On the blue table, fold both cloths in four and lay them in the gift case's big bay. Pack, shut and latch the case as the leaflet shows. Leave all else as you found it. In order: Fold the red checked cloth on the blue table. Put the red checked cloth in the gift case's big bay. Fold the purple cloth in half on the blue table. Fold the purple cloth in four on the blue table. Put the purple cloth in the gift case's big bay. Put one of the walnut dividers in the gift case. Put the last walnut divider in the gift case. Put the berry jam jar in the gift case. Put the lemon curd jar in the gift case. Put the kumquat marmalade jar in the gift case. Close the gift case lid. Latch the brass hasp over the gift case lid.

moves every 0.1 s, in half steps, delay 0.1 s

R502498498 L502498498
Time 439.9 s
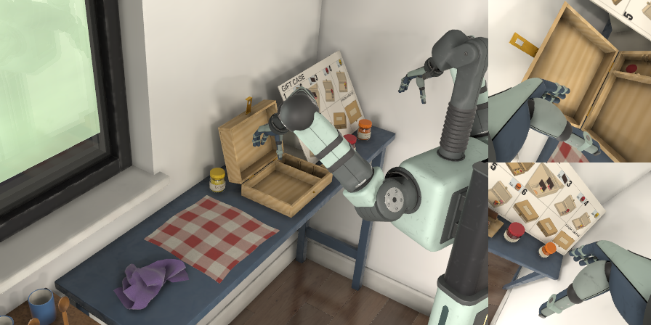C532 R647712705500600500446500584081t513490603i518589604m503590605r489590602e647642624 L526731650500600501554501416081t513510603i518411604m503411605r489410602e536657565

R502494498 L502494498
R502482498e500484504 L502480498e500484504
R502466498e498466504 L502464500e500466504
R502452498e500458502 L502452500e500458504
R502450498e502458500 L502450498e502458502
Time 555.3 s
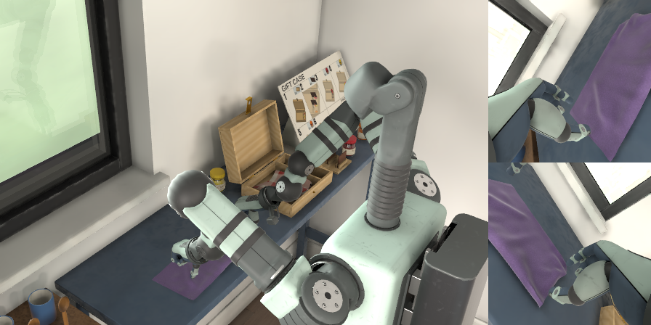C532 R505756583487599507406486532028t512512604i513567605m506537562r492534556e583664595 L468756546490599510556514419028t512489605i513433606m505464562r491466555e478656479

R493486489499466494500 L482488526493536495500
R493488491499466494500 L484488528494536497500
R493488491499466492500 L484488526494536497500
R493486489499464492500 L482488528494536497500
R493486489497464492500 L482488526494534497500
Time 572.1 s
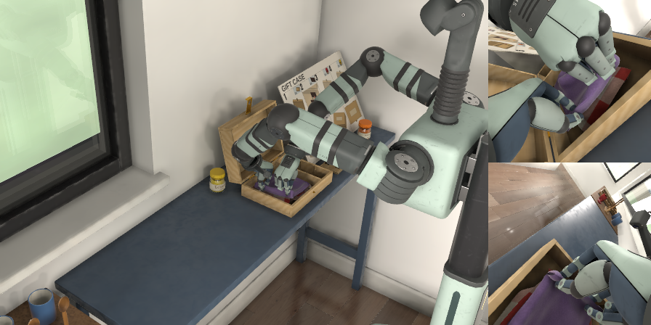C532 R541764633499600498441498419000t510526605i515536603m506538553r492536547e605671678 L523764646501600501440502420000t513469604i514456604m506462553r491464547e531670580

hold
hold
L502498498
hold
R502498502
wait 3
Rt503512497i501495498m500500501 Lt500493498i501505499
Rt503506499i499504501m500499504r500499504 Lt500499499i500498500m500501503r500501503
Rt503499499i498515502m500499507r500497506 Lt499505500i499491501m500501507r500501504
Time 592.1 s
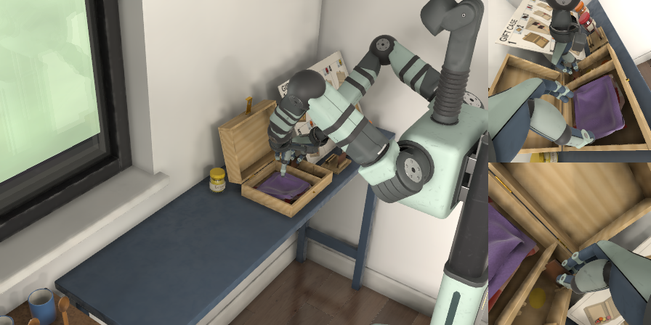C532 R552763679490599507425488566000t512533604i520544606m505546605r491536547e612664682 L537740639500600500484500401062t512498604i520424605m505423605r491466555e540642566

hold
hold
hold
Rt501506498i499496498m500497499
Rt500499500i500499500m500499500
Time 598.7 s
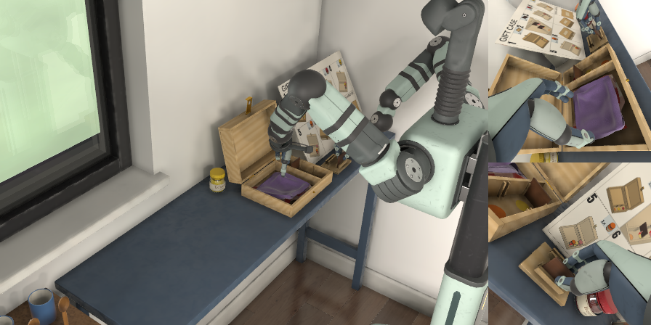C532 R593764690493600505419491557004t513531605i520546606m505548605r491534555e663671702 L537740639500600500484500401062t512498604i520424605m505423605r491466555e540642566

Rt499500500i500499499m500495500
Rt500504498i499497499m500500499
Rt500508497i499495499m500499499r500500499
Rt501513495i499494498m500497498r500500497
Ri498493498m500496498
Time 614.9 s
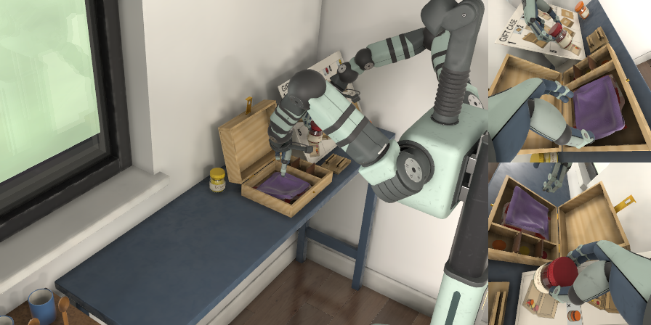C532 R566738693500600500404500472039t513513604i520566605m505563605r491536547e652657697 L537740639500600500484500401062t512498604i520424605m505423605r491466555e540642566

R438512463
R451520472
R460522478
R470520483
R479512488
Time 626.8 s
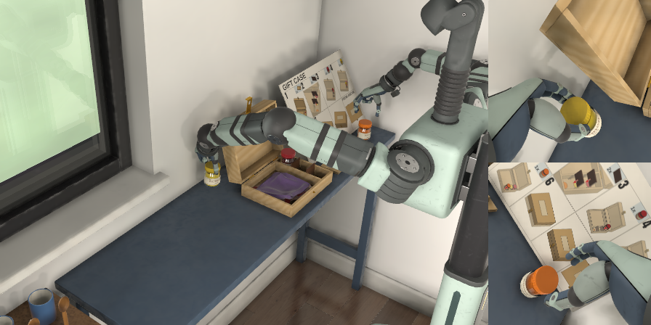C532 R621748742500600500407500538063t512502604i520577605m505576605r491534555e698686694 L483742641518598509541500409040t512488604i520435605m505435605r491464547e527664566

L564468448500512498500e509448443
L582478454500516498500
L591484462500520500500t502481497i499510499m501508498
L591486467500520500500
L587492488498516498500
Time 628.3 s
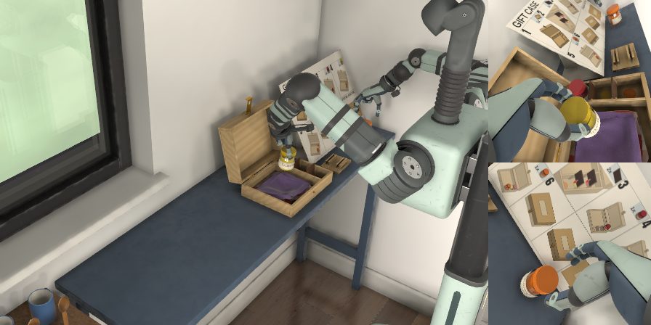C532 R621748742500600500408500538063t512502604i520577605m505576605r491534555e698687694 L545739663521598500504500400040t513487605i520435605m506435605r491464547e541650580

L549508554
L540510545502502500500
L531510535
L522508524
L513504515
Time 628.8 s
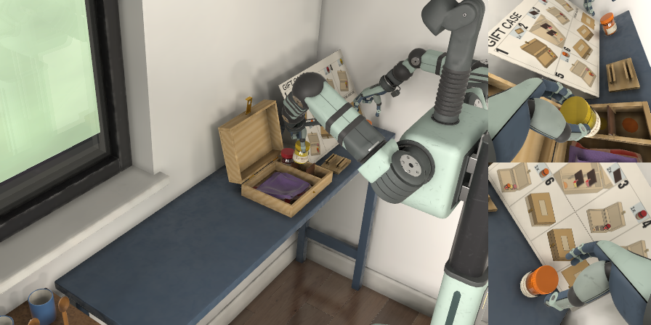C532 R621748742500600500408500538063t512502604i520577605m505576605r491534555e698687694 L555742674521598500501499400040t513487605i520435605m506435605r491464547e545654590

L507500505t502482497
hold
hold
hold
hold
L500498496500500496500
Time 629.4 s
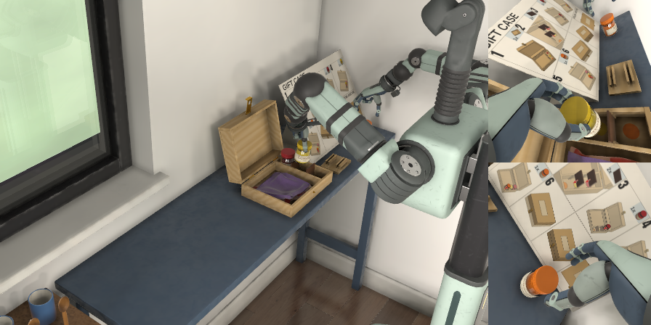C532 R621748742500600500408500538063t512502604i520577605m505576605r491534555e698687694 L556742676521598500501500400040t513487605i520435605m506435605r491464547e546655592

L498498496497500492500
L498500496497500490500
L500500496497500490500
L500498496497500494500
hold
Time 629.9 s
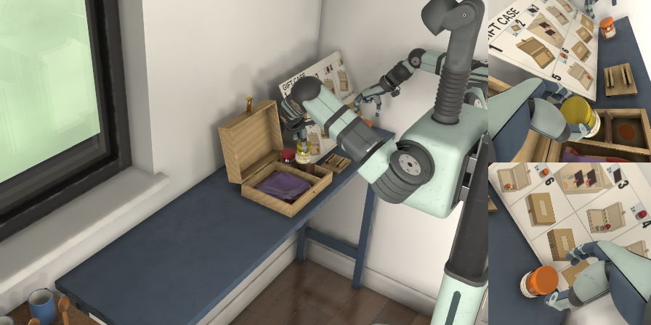C532 R621748742500600500408500538063t512502604i520577605m505576605r491534555e698686694 L556743676528596498501497400040t513487605i520435605m506435605r491464547e544658592

hold
L502504496500500498500
L502512496498500496500
L500518496
L500518498
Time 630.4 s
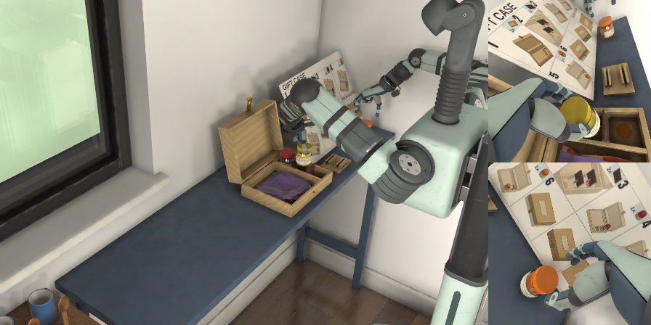C532 R621748742500600500408500538063t512502604i520577605m505576605r491534555e698687694 L556745676530595496501496400040t513487605i520435605m506435605r491464547e544659592

L500516498
L502512498
L502508496
hold
hold
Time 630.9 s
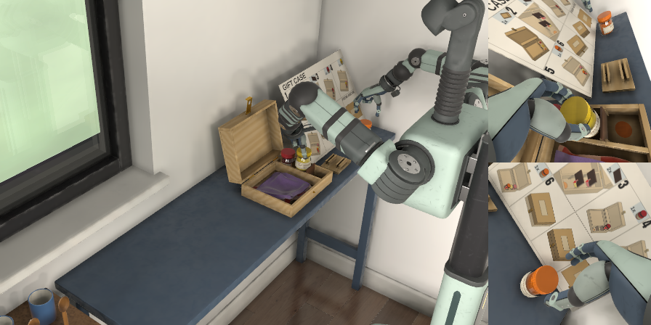C532 R621748742500600500408500538063t512502604i520577605m505576605r491534555e698687694 L556749676530595496501496400040t513487605i520435605m506435605r491464547e543662593

hold
L500508498
L500518498
L502522496
L502522496
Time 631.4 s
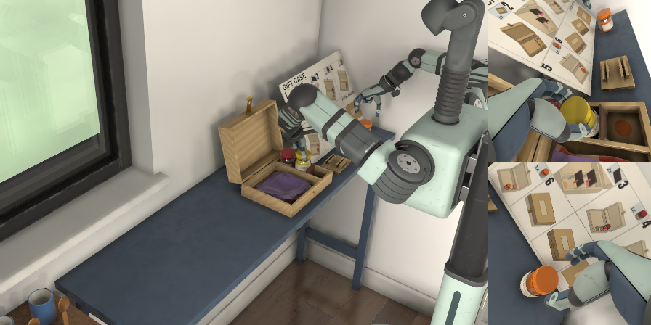C532 R621748742500600500408500538063t512502604i520577605m505576605r491534555e698687694 L556752676530595496501496400040t513487605i520435605m506435605r491464547e543664594

L500518498
L500512498
hold
hold
hold
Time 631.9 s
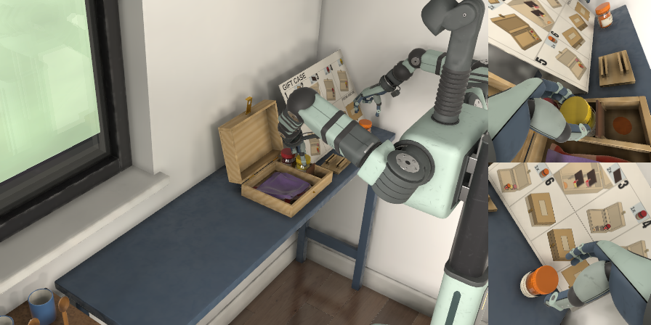C532 R621748742500600500408500538063t512502604i520577605m505576605r491534555e698687694 L556756676530595496501496400040t513487605i520435605m506436605r491464547e543667595

L500500498t501490499i499505500m500504499
Lt500501500i500501500m500501500
Li500499500m500499500
hold
Lt500499500i500499500m500498500
L502498496t500501500i500498500m500498500
Lt500504500i500495500m500495500
Lt500508500i500492500m500492500r500501504
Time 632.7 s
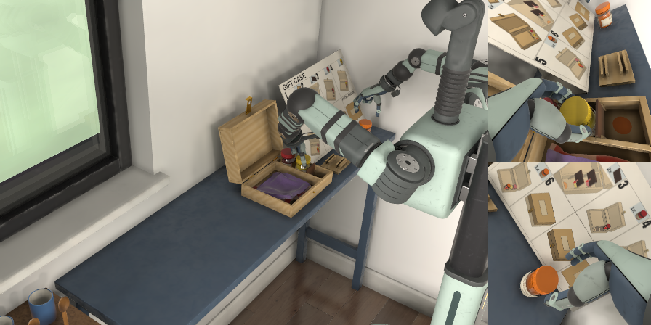C532 R621748742500600500408500538063t512502604i520577605m505576605r491534555e698686694 L556756676530595496501496400045t513490605i520432605m506433605r491464547e543667595

Li500493500m500492500r500502505
Lt500504500r500502506
Lr500501504
Lr500500503
Lr500500502
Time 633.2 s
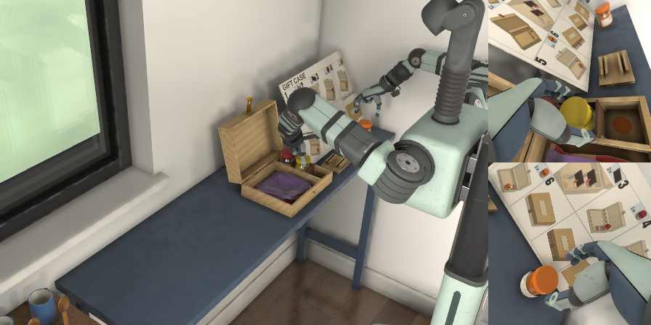C532 R621748742500600500408500538063t512502604i520577605m505576605r491534555e698686694 L556756676530595496501496400060t513498605i520425605m506425605r491466554e543667595

hold
L500496498r500500501
L500492498
L500480496
L499464494
R502498496 L495454484500502502500
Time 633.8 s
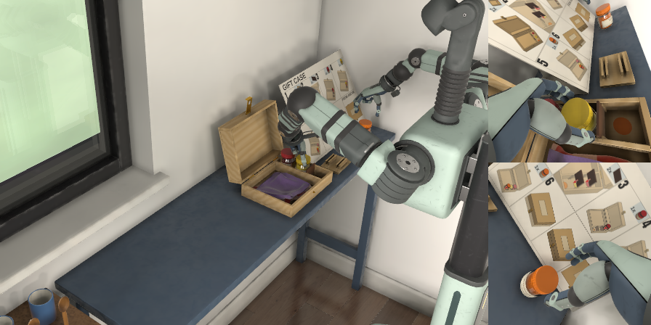C532 R621748742500600500408500538063t512502604i520577605m505576605r491534555e698686694 L556753675530595496501496400060t513498605i520425605m506425605r491466555e543664594

L487448469501506508500
R502506496 L475454448503508514500
R504516496 L463466429506510518500
R504526498502500500500 L456480416506512520500
R504534498 L456488412504514522500
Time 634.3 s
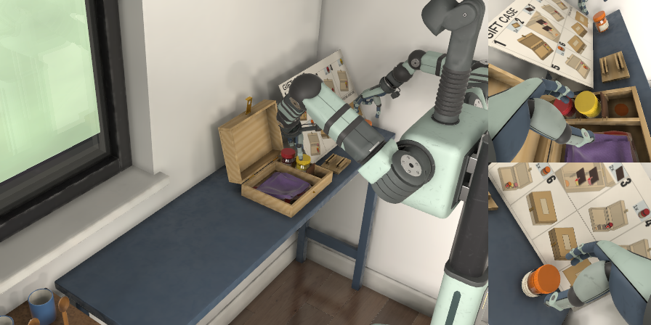C532 R621750742500600500407500538063t512502604i520577605m505576605r491534555e698687694 L550743665520598497496498400060t513498605i520425605m506425605r491466555e542652585

R502534498 L456490412504512520500e486468439
R502530498 L458490415504510518500e486474437
R502522498 L465490427501508514500
R502514498 L477492450501506510500
R502508498 L487494471501504506500
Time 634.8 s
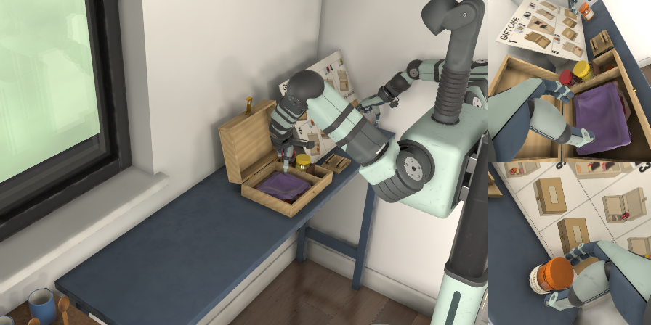C532 R621759742500600500407500538063t512502604i520577605m505576605r491534555e696686695 L537740641502600500485500401060t513498605i520425605m506425605r491466555e540642566

hold
L500500496
hold
hold
hold
hold
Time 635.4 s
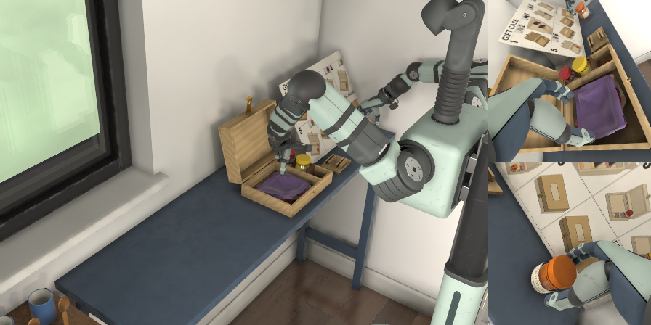C532 R621760742500600500407500538063t512502604i520577605m505576605r491534555e696686695 L536739639500600500484500401060t513498605i520425605m506425605r491466555e540642565

R499496494
hold
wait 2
Rt501503500i500496500m500496500
Rt501507500i500493500m500493500
Rt500510500i500490500m500490500
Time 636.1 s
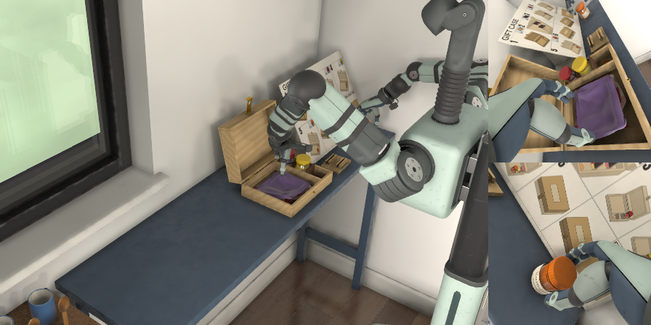C532 R621760742500600500407500538059t512503604i520575605m505574605r491534555e696686695 L536739639500600500484500401060t513498605i520425605m506425605r491466555e540642565

Rt500511500i500489500m501490500
Rt500504500i499498500m500498500
Rt501510499i499496499m500497499r500500499
Rt501519497i499491499m500494498r500500498
Rt502523495i499487498m500490497
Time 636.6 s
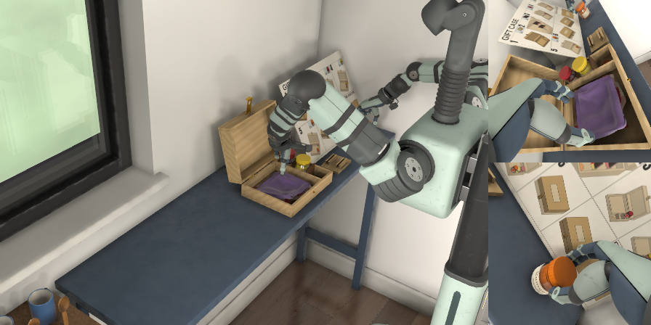C532 R621760742500600500407500538040t512514604i520568605m505565604r491534554e696686695 L536739639500600500484500401060t513498605i520425605m506425605r491466555e540642565

Rm500491498r500500498
Rt502524494i499483497m500487497r500500498
Rr500500498
Rt501520495i498485498m500489498r500500498
Rt501516497i498489499m500493499r500500498
Rt501515497i498490499m500494499r500501498
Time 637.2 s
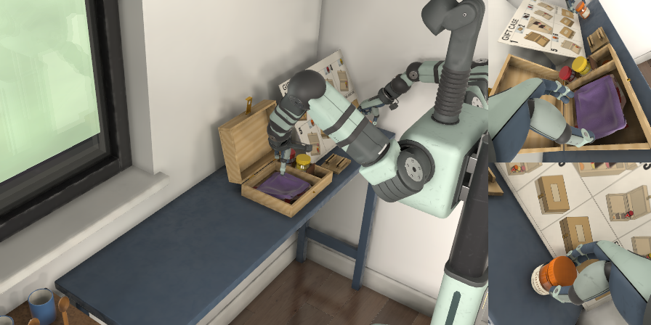C532 R621760742500600500407500538039t512513604i520566605m505564605r491534551e696686695 L536739639500600500484500401060t513498605i520425605m506425605r491466555e540642565

Rt502515498i499491499r500501498
R502494498t501514498m500494499r500501498
R502486496i499491499m500495499r500501498
R502474496t501514498
R497456490500498500500
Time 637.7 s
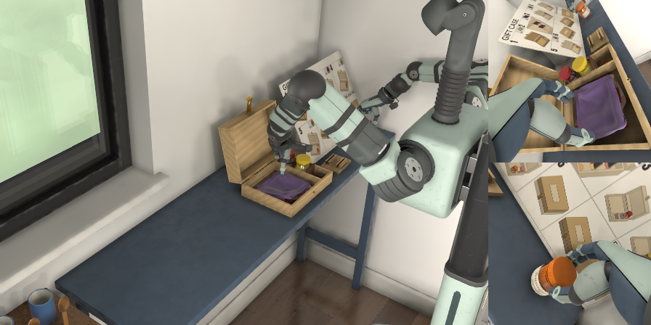C532 R621759742500600500407500538040t512513605i520566605m505564605r491536548e697686695 L536739639500600500484500401060t513498605i520425605m506425605r491466555e540642565

R492434483500494500500t502515498m500494499
R483422471500488500500t502517497i499490498m500493498 L500498496
R474424456500482500500t502519496i499489498
R464438441500480500500t502520496m499492498
R453460428500480500500
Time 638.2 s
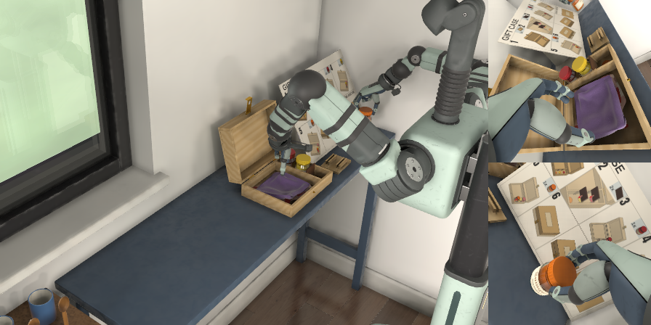C532 R616741735500600500404499528039t513513604i521566605m505564605r491536547e697684694 L536739639500600500484500401060t513498605i520425605m506425605r491466555e540642565

R447478421500478500500i498489498e481470508
R444490415500478498500e475468510
R442496411500480498500
R440496411500480500500
R440496411500478502500
